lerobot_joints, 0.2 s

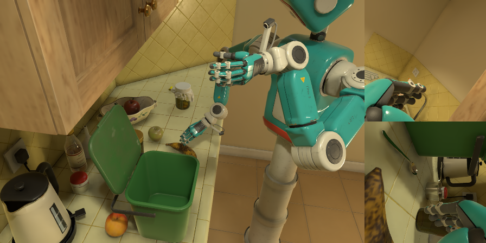R joints -27 63 -37 103 -46 -43 81, 195 -307 995, 21 -47 -86, 96 24 10, 63, tips 10 -8 81, 14 70 82, 2 69 83, -8 70 81, -18 67 69. L joints 67 15 -33 124 3 -90 124, 391 32 1500, 72 -70 2, -69 -72 -5, 63, tips 10 8 81, 14 -69 82, 3 -70 83, -8 -70 80, -19 -69 68. Torso joints 629. Camera 720 407 1716, -46 -67 -58, -83 56 0
{"right_j1.pos": -26.6, "right_j2.pos": 63.4, "right_j3.pos": -36.7, "right_j4.pos": 103.1, "right_j5.pos": -46.2, "right_j6.pos": -43.5, "right_j7.pos": 80.9, "right_grip.pos": 100, "right_thumb_x.pos": 10.0, "right_thumb_y.pos": -7.7, "right_thumb_z.pos": 81.2, "right_index_x.pos": 14.4, "right_index_y.pos": 69.8, "right_index_z.pos": 82.0, "right_middle_x.pos": 2.3, "right_middle_y.pos": 69.4, "right_middle_z.pos": 82.5, "right_ring_x.pos": -8.3, "right_ring_y.pos": 69.9, "right_ring_z.pos": 80.7, "right_little_x.pos": -18.0, "right_little_y.pos": 66.9, "right_little_z.pos": 68.5, "left_j1.pos": 67.3, "left_j2.pos": 15.3, "left_j3.pos": -32.9, "left_j4.pos": 124.0, "left_j5.pos": 3.4, "left_j6.pos": -89.7, "left_j7.pos": 124.5, "left_grip.pos": 100, "left_thumb_x.pos": 9.9, "left_thumb_y.pos": 7.6, "left_thumb_z.pos": 81.3, "left_index_x.pos": 13.9, "left_index_y.pos": -69.4, "left_index_z.pos": 82.1, "left_middle_x.pos": 2.6, "left_middle_y.pos": -69.7, "left_middle_z.pos": 82.7, "left_ring_x.pos": -8.3, "left_ring_y.pos": -70.2, "left_ring_z.pos": 80.2, "left_little_x.pos": -18.6, "left_little_y.pos": -68.6, "left_little_z.pos": 67.6, "t1.pos": 628.6}

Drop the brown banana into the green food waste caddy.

{"right_j1.pos": -26.6, "right_j2.pos": 63.3, "right_j3.pos": -36.8, "right_j4.pos": 103.0, "right_j5.pos": -46.0, "right_j6.pos": -43.5, "right_j7.pos": 80.6, "right_grip.pos": 100, "right_thumb_x.pos": 10.0, "right_thumb_y.pos": -7.7, "right_thumb_z.pos": 81.2, "right_index_x.pos": 14.3, "right_index_y.pos": 69.9, "right_index_z.pos": 82.2, "right_middle_x.pos": 2.4, "right_middle_y.pos": 69.5, "right_middle_z.pos": 82.5, "right_ring_x.pos": -8.2, "right_ring_y.pos": 69.1, "right_ring_z.pos": 80.5, "right_little_x.pos": -18.7, "right_little_y.pos": 68.9, "right_little_z.pos": 67.1, "left_j1.pos": 67.3, "left_j2.pos": 15.3, "left_j3.pos": -32.9, "left_j4.pos": 124.0, "left_j5.pos": 3.4, "left_j6.pos": -89.7, "left_j7.pos": 124.5, "left_grip.pos": 100, "left_thumb_x.pos": 9.9, "left_thumb_y.pos": 7.6, "left_thumb_z.pos": 81.3, "left_index_x.pos": 13.9, "left_index_y.pos": -69.4, "left_index_z.pos": 82.1, "left_middle_x.pos": 2.6, "left_middle_y.pos": -69.7, "left_middle_z.pos": 82.7, "left_ring_x.pos": -8.3, "left_ring_y.pos": -70.2, "left_ring_z.pos": 80.2, "left_little_x.pos": -18.6, "left_little_y.pos": -68.6, "left_little_z.pos": 67.6, "t1.pos": 628.6}
